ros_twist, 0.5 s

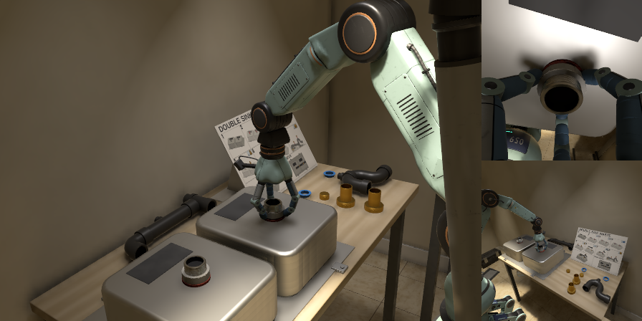R 462 -62 146, -1 0 -100, -15 -99 0, 50, tips 0 -34 146, 29 18 146, -26 15 145. Base. Camera -203 742 725, 64 -66 -39, -73 -68 -5

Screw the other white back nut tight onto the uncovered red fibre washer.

twist: {linear: {x: 0.000, y: 0.005, z: -0.001}, angular: {x: 0.01, y: 0.00, z: -1.87}}
gripper: {position: 0.035}
thumb: {thumb_x: 0.000, thumb_y: -0.008, thumb_z: 0.006}
index: {index_x: 0.009, index_y: 0.003, index_z: 0.010}
middle: {middle_x: -0.010, middle_y: 0.003, middle_z: 0.010}
cmd_vel: {linear: {x: 0.000, y: 0.000}, angular: {z: 0.000}}
